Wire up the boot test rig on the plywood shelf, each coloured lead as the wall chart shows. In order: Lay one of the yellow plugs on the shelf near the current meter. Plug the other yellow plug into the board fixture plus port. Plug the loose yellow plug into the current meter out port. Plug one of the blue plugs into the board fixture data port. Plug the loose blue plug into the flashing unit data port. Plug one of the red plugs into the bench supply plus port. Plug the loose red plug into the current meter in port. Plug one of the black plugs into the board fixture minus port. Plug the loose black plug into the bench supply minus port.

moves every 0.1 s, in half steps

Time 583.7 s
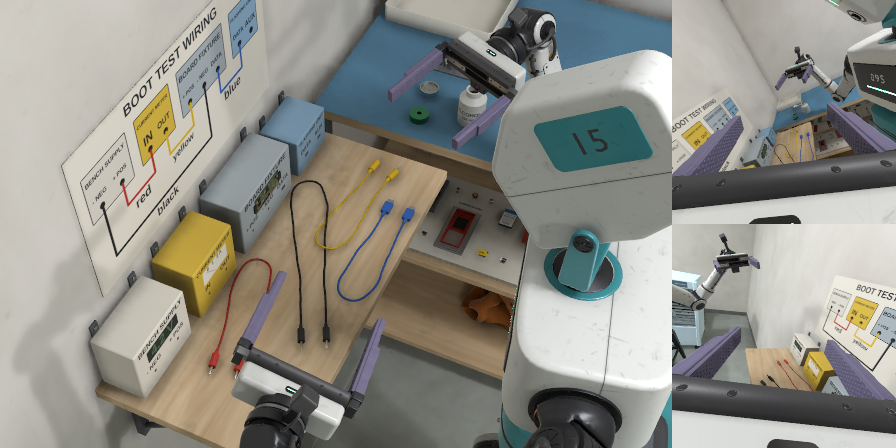C549 R533769542428513432431492572128e608829572 L497755444531507595590532469128e511814360

hold
B500500506
B500500521
L499500498 B500500537
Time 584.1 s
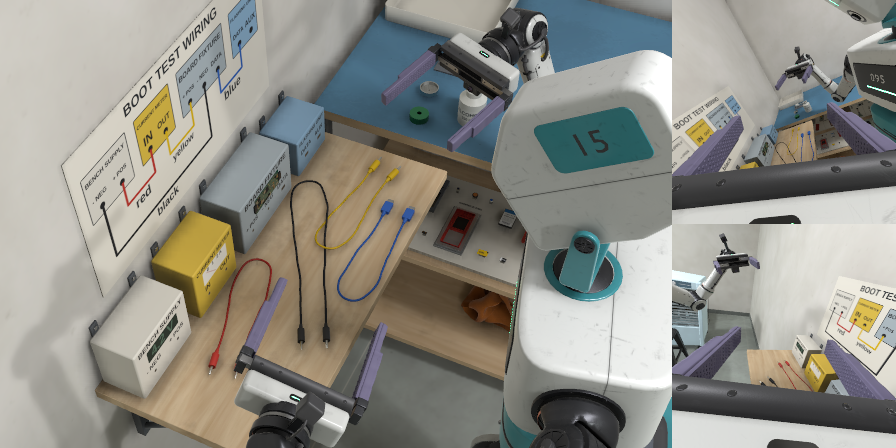C549 R529769540431513429428492569128e605829573 L498755441527507596591532472128e514814358

B500500545
R499500498 B500500540
B500500525
hold
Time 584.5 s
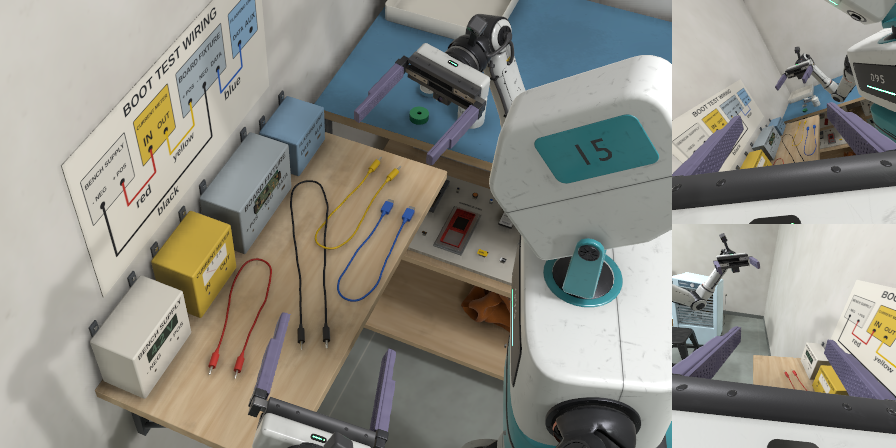C549 R521769532438513423421492561128e591829573 L499755430517507598593532482128e525814349

hold
R501500502 L501500502
hold
hold
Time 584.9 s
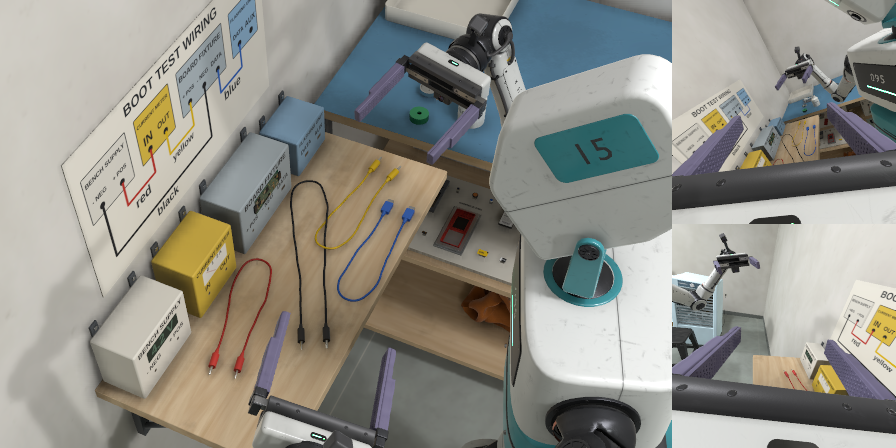C549 R521769532438513423422492562128e591829573 L499755431517507598593532481128e525814349

R495504512499502498500
R487508527498504499500
R475516549497510497500
R464524569496514493500
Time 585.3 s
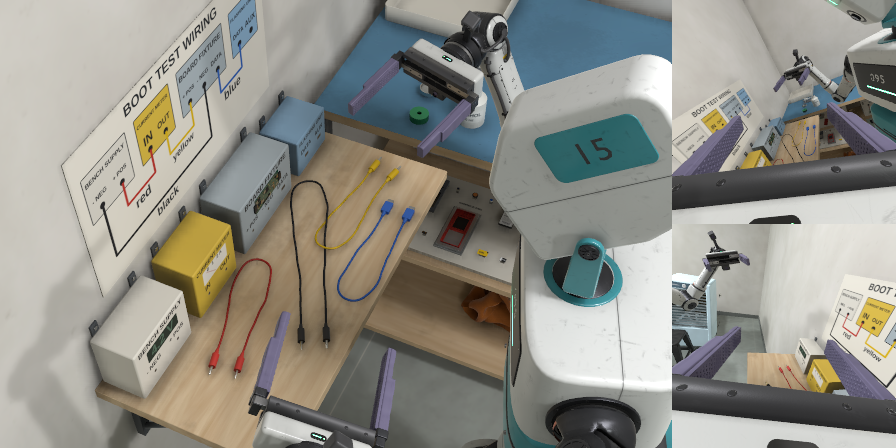C549 R517771540434513426425495566128e591829572 L499755431517507598593532481128e525814349

R459534585493518492500
R457544594493520492500
R461552593491522492500
R464556588491526490500
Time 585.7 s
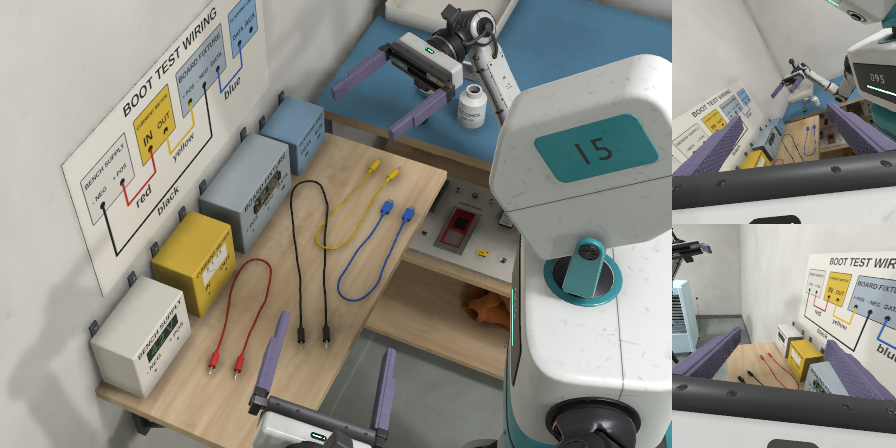C549 R508781560425513435435504576128e593830571 L499755431517507598593532481128e525814349

R473550571490530488500
R482538551490532486500
R489526533489532484500
R491520526489532484500
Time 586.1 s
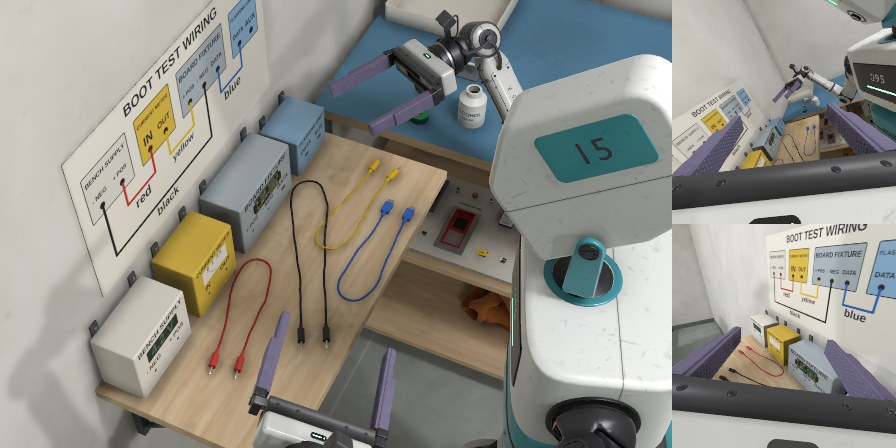C549 R505789570413517453455517588128e598834568 L499755431517507598593532481128e525814349

R492520523488534487500
R494520523488534487497
R496520522487532485500
R496520520487532485490
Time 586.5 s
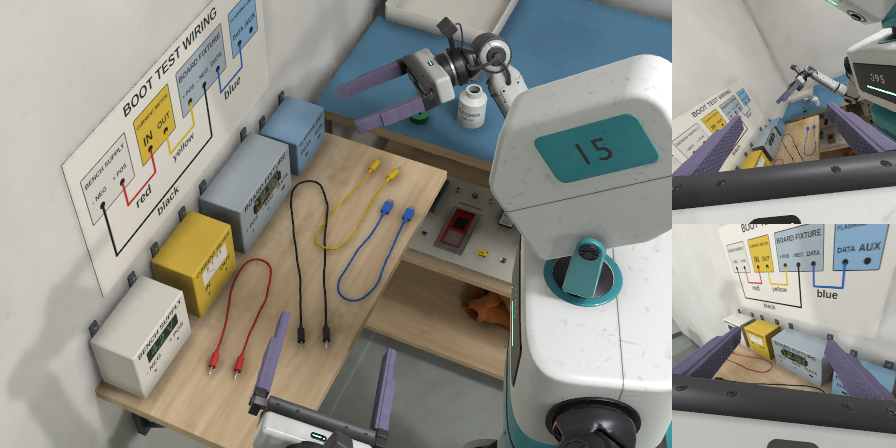C549 R503794575406523474481529594126e603836564 L499755431517507598593532481128e525814349

R497520520488532487500
R499522519488532487494
R499522519488534487500
R499524519487534485493
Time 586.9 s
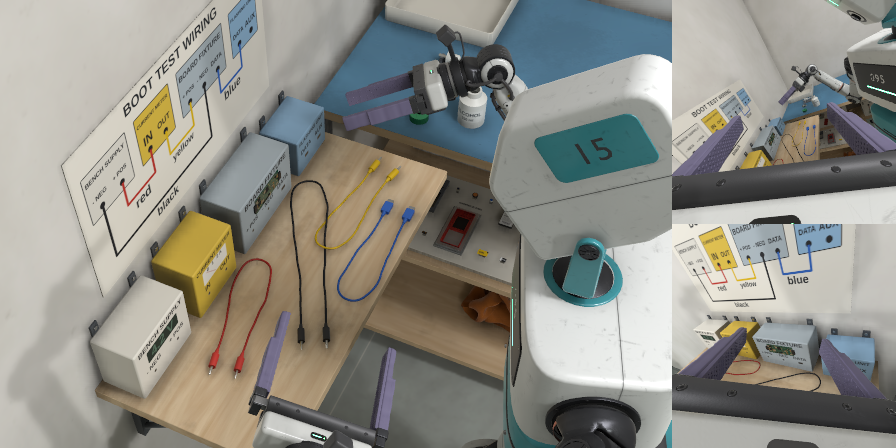C549 R503798580405531496508538592105e607837562 L499755431517507598593532481128e525814349

R501524518487532485500
R501522518487532485494
R503524516487532485500
R505524515488532487493
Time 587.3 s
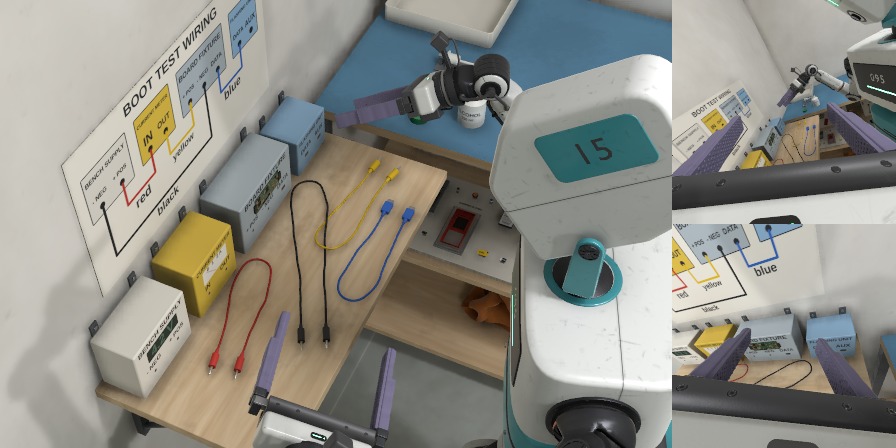C549 R504804583411542515535544583092e609835564 L499755431517507598593532481128e525814349

R505526515488532487500
R505526515487532485493
R506524513489534484500
R508526512487534485494
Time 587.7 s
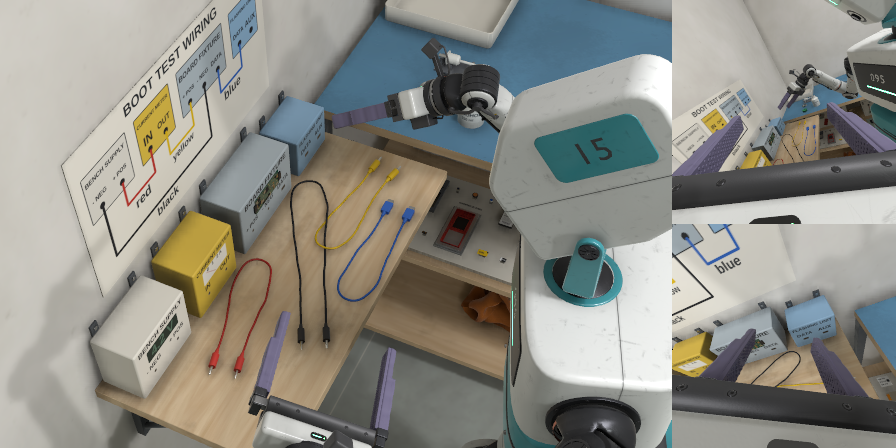C549 R505809586422553532558546567079e606831569 L499755431517507598593532481128e525814349

R510526512487532485500
R510526512487532485493
R509526510487532485500
R511528507487532485494e485446542
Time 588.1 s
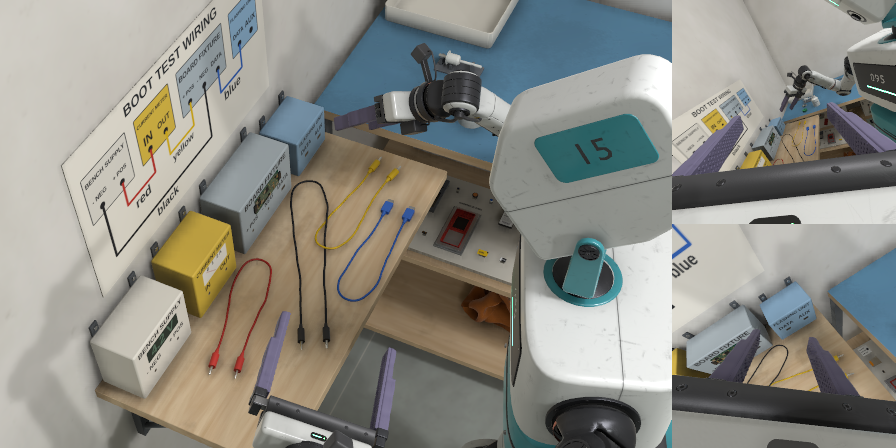C549 R507815589437565543577544545066e601824576 L499755431517507598593532481128e525814349

R512528507488532487500e498422549
R512528507488532487493e500406550
R512528505487532485500e491396547
R513528502485532486493e482398537
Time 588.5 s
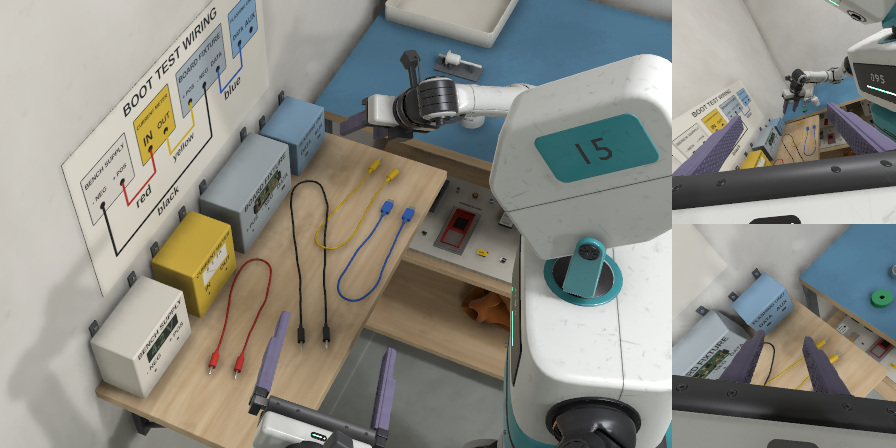C549 R509821590457575550590538521052e600805586 L499755431517507598593532481128e525814349

R513526502485534486500e481378533
R515526502487532485494e485346525
R517526501488532487500e481326508
R516526499486532488493e468350491
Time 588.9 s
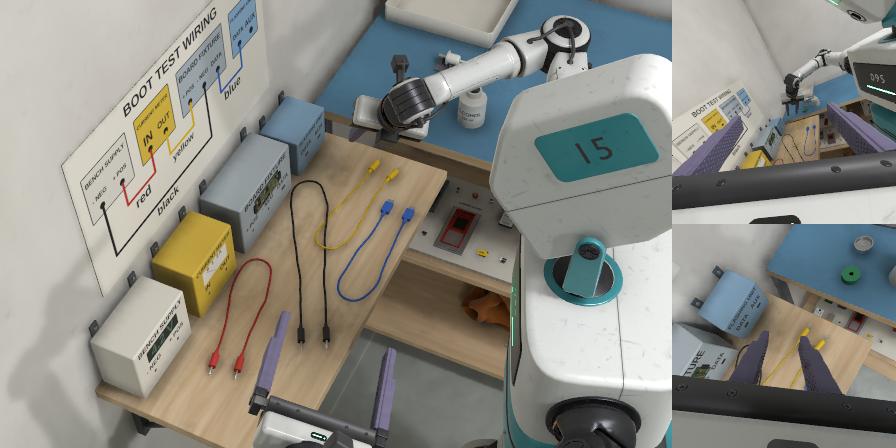C549 R513827591478583552595529494039e596773591 L499755431517507598593532481128e525814349

R514526498486532488500e458396483
R513526496486532488494e453434483
R515528495485532486500e452456485
R515526495487532485496e454470486
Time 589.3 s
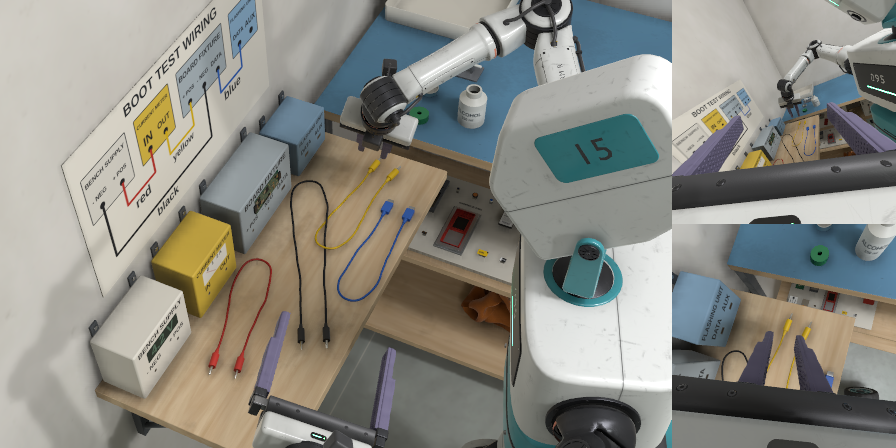C549 R517833590499589546593517468029e586755587 L499755431517507598593532481128e525814349

R515526494488532487500e457480488
R515528494488532487500
R515524494488528489500
R513520494491522490500
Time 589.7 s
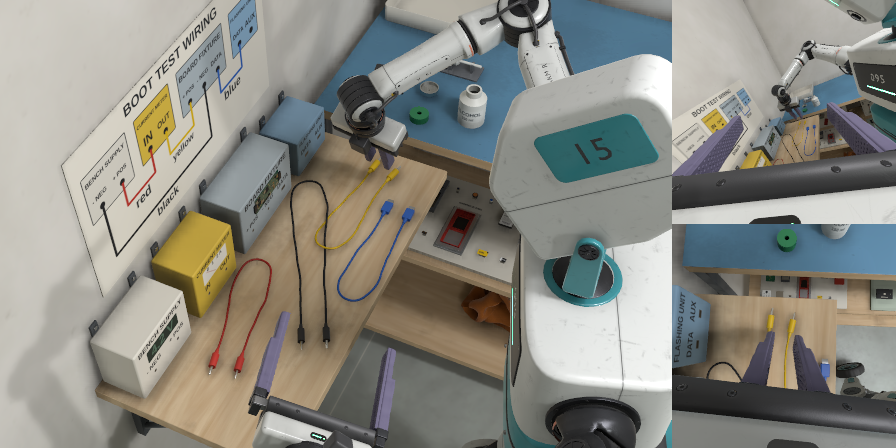C549 R520839589517592536585505447029e577752585 L499755431517507598593532481128e525814349

R509514495491518492500
R507512496494514495500
R504508499497508497500
hold
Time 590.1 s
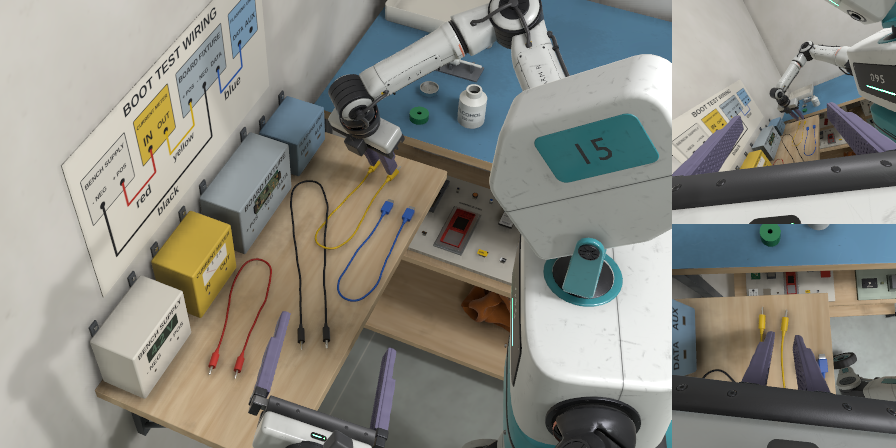C549 R521841588524592531580500440029e573751584 L499755431517507598593532481128e525814349

hold
hold
R506508505
R510518512
R516532520
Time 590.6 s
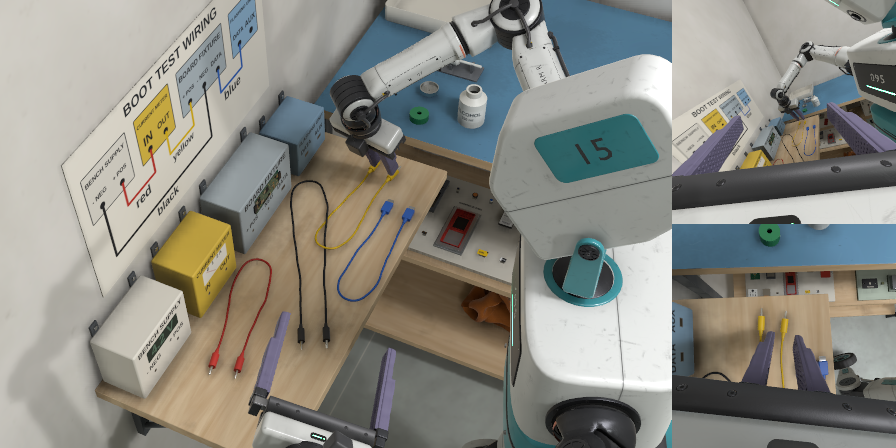C549 R522843589524592531580500440029e574752584 L499755431517507598593532481128e525814349

R520542525501498502500
R516544520
R510538514
R507530508
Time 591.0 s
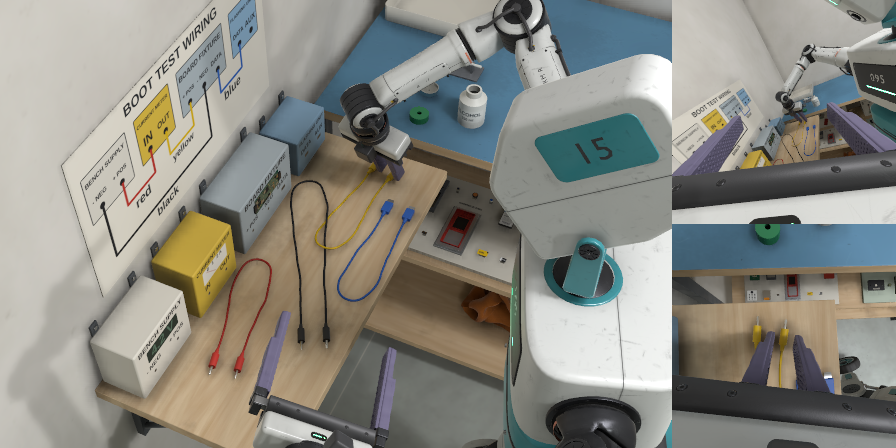C549 R525851593523592531580500440029e576757586 L499755431517507598593532481128e525814349

R503522503
hold
R500502500
hold
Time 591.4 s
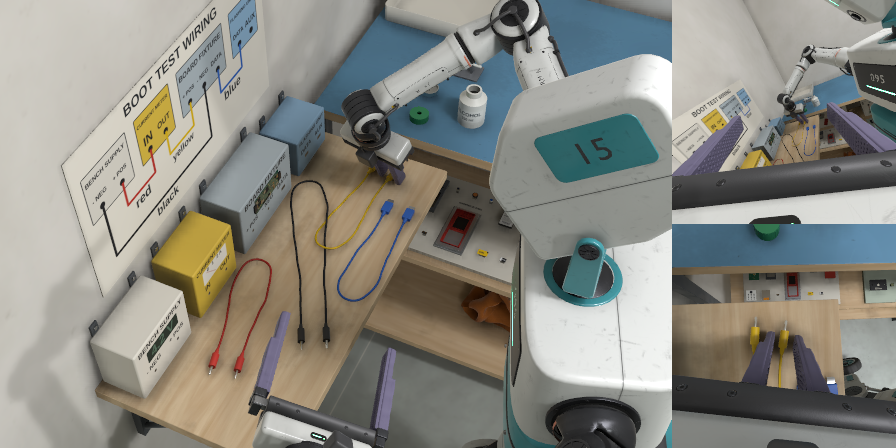C549 R526854594523592531580500440029e576757586 L499755431517507598593532481128e525814349

R500500500500500500471
hold
hold
hold
hold
